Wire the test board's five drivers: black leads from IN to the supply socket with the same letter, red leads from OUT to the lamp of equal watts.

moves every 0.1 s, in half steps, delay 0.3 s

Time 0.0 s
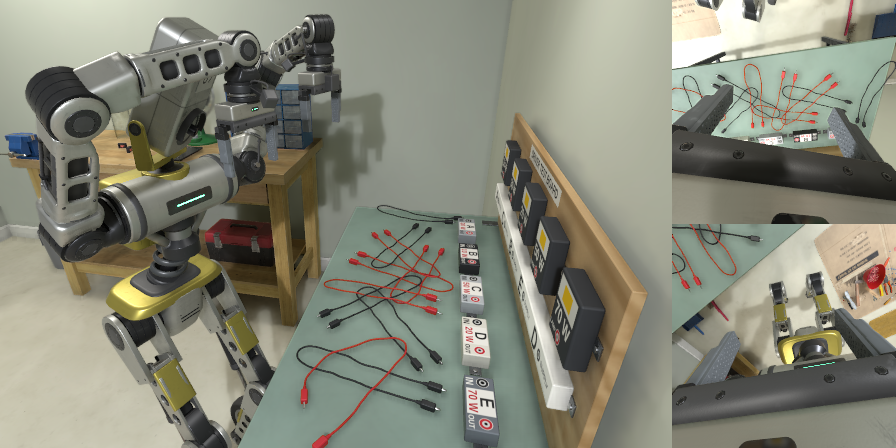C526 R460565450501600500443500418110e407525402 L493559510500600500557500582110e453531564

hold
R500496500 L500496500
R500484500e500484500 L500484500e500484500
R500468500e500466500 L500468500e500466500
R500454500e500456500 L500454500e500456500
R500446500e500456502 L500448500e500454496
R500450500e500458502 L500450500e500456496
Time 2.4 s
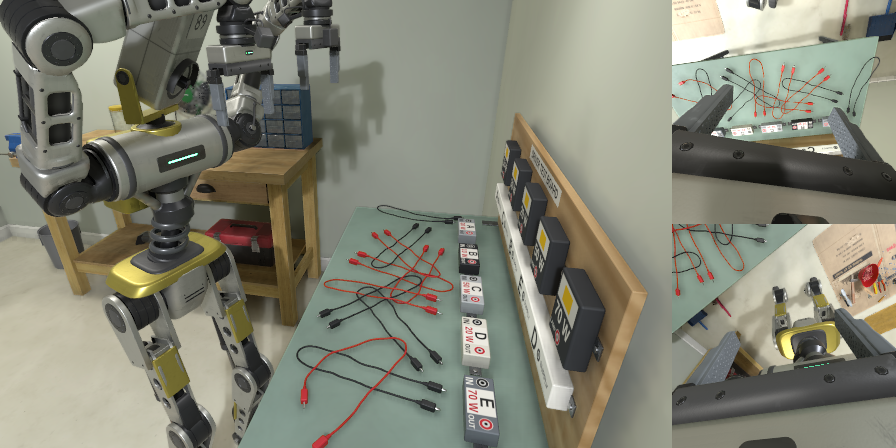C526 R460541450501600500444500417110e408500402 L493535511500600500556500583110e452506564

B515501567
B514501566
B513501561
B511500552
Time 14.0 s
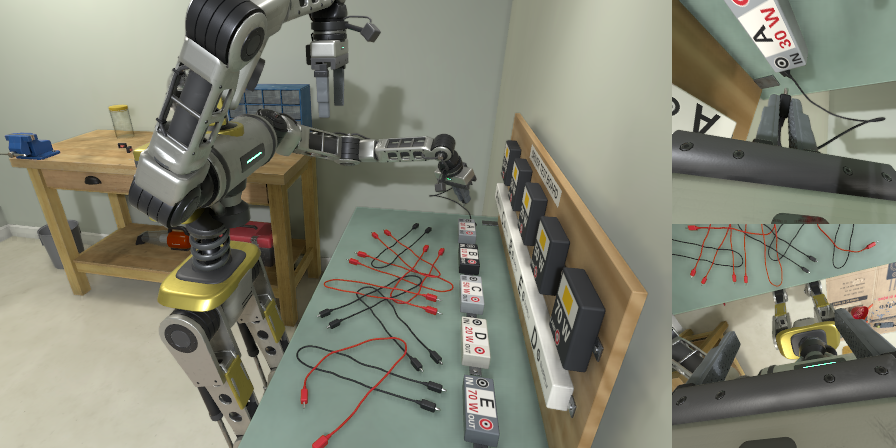C526 R500541464500600500476500403110e468501401 L602631552549583526445506583012e509592565

L508522497510532483500
L508522497509528485500
L508522497507522487500
L506516497505512491500
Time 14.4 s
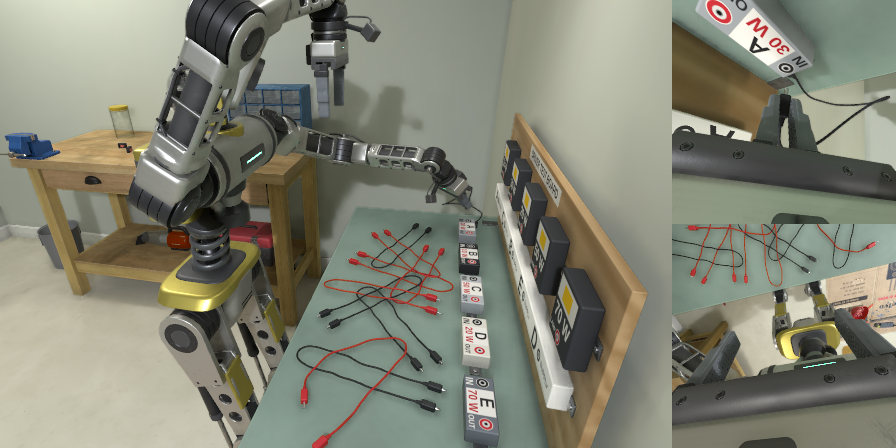C526 R500541464500600500476500403110e468501401 L604635551562575521464503593012e504593569

hold
hold
hold
hold
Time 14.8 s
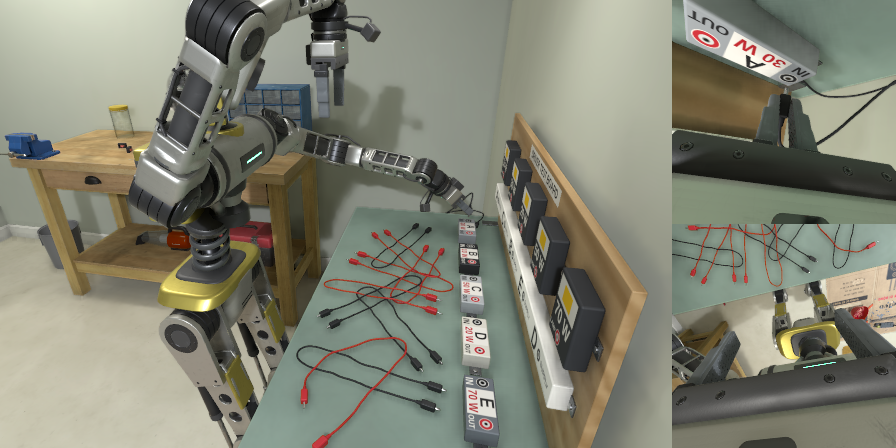C526 R500541464500600500476500403110e468501401 L606640550572568514480500598012e501594572

hold
hold
hold
hold
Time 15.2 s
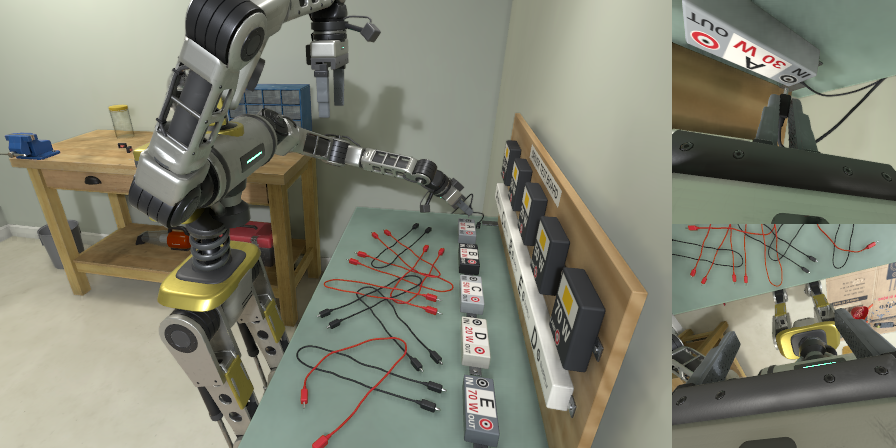C526 R500541464500600500476500403110e468501401 L606640550572568514480500598012e501594572

L485474514500500502500e488490515
L471448527500500504500
L456432537501498512500
L444426540502494520500
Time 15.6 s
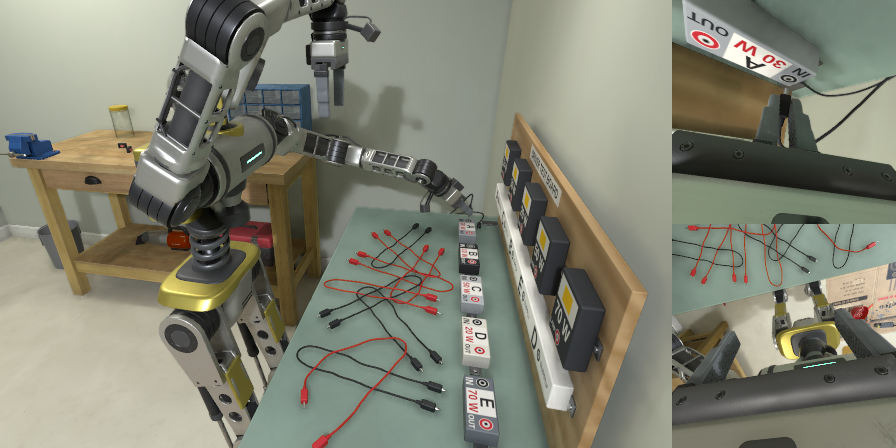C526 R500541464500600500476500403110e468501401 L606640550572568515480500598012e501594572

L440420542502492524500
L438422543502492524500
L436422541500492522500
L434422541500492520500
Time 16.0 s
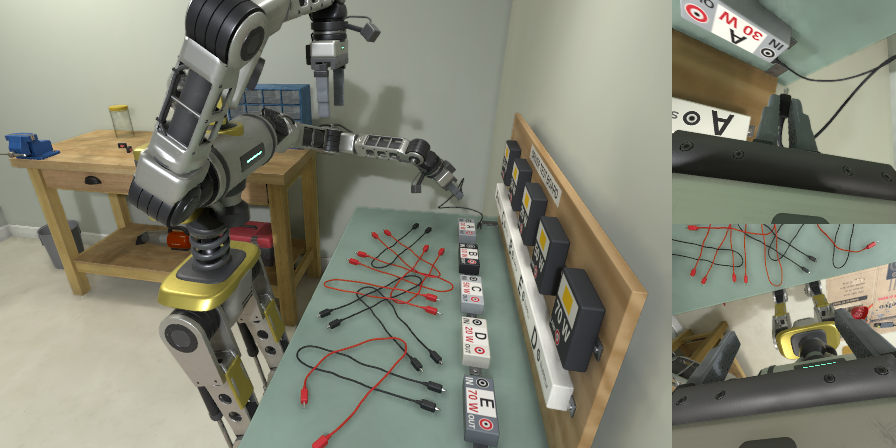C526 R500541464500600500476500403110e468500401 L595624559564575517478497597012e494582582

L432422541500492520500
L432424541500492518500
L432424541497490514500
L432426539497490512500
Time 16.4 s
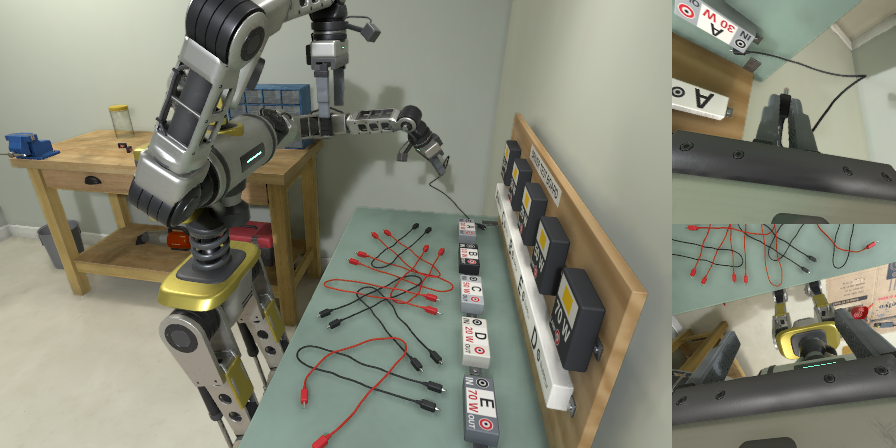C526 R500541464500600500476500403110e468500401 L581607568551583521473492596012e488572587

L430426539497492510500
L430426539497492508500
L428428540495490507500
L425430538494490505500
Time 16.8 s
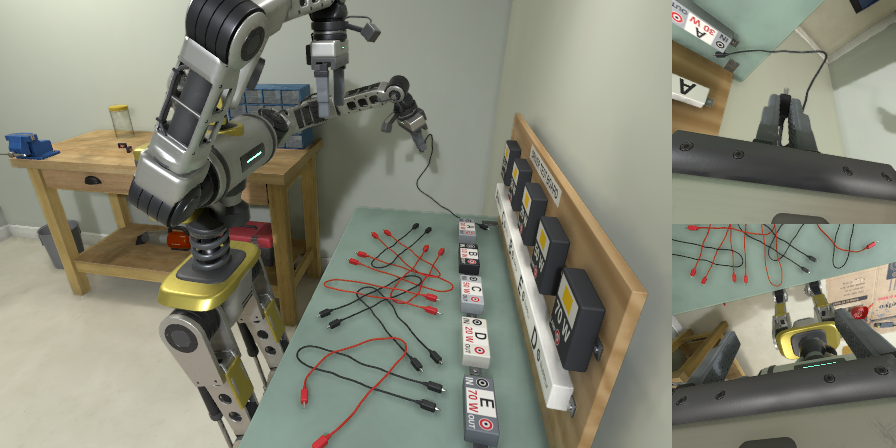C526 R500541464500600500476500403110e468500401 L568592576541588523468490594012e482565590

L425428532494492503500
L428430525494492501500
L441442516496492500500e454472501
L455454509496494498500e457464496
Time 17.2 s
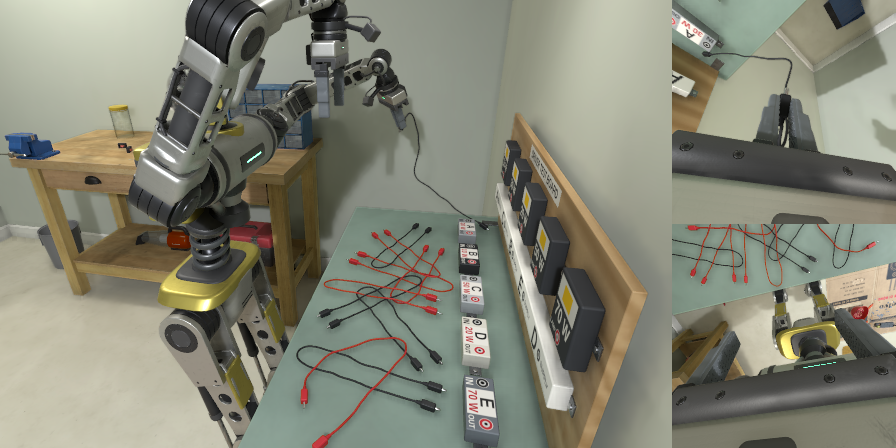C526 R500541464500600500476500403110e468500401 L550574585535591522462492592012e467554594

L460460506496496498500e451452491
L460460506498496498500e448450487
L460458506498494498500e452456485
L460458504496494496500e454460483
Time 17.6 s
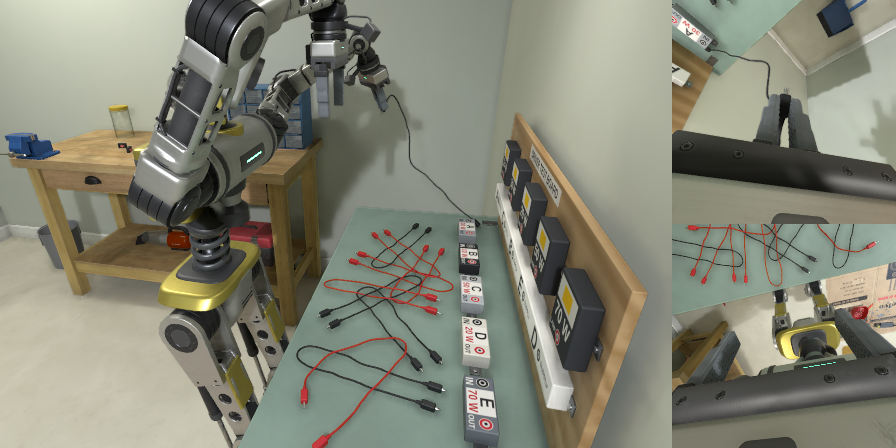C526 R500541464500600500476500403110e468500401 L539563588535591521458495590012e459549594

L462460504496496496500e460472486
L464462506498496498500
L478476504
hold
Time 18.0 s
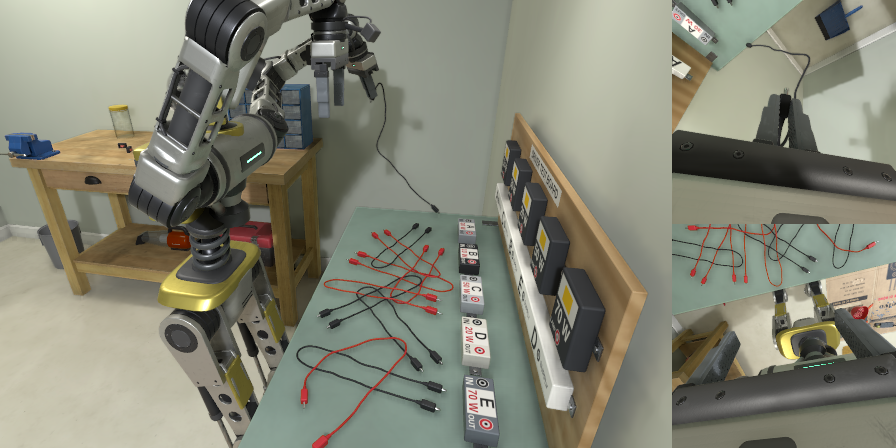C526 R500541464500600500476500403110e468500401 L530554589536591520454498589012e448539590

hold
L500502500
hold
hold
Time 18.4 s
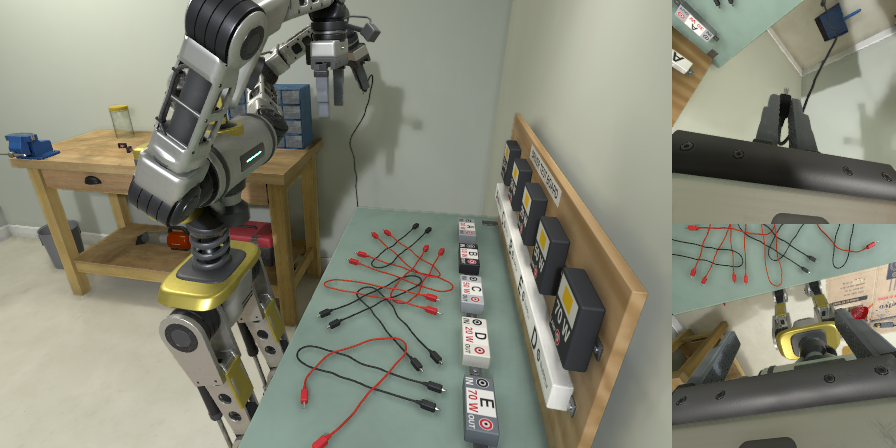C526 R500541464500600500476500403110e468500401 L525549590536591520453500588012e444536589

hold
hold
hold
hold
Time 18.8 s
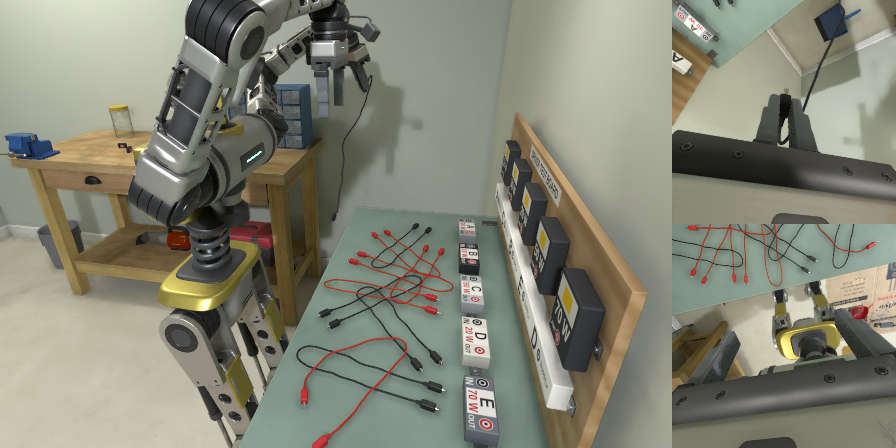C526 R500541464500600500476500403110e468500401 L525549590536591520453500588012e444537589

hold
hold
hold
hold
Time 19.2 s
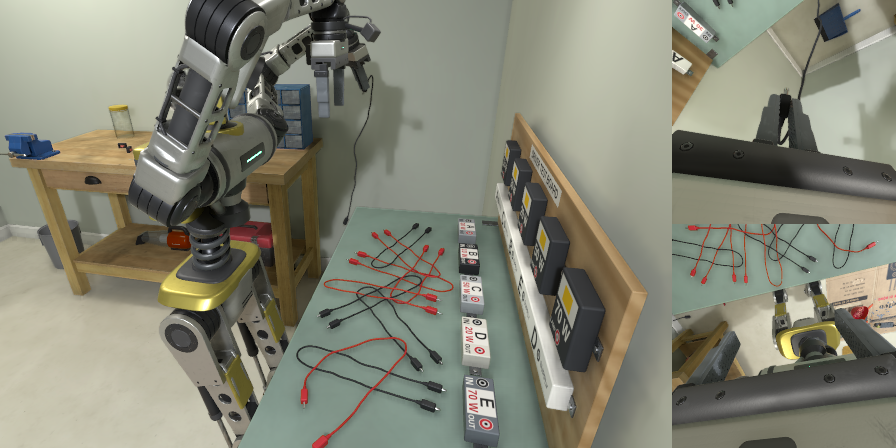C526 R500541464500600500476500403110e468500401 L525549590536591520453500588012e444537589

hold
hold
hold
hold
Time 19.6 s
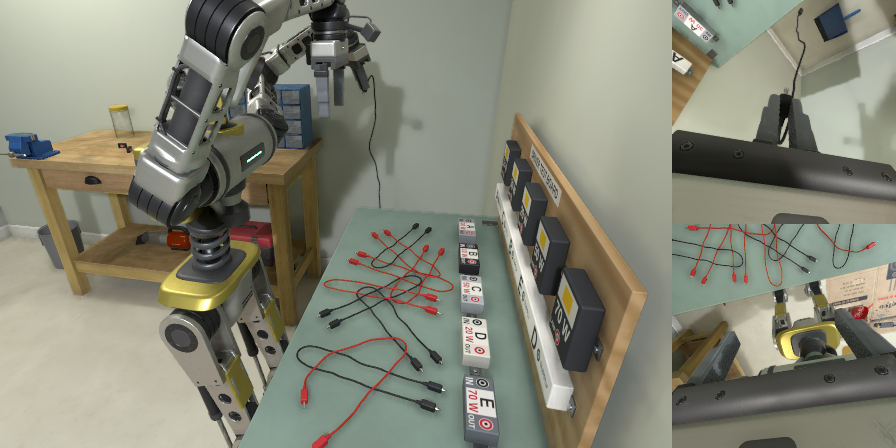C526 R500541464500600500476500403110e468500401 L525549590536591520453500588012e444537589

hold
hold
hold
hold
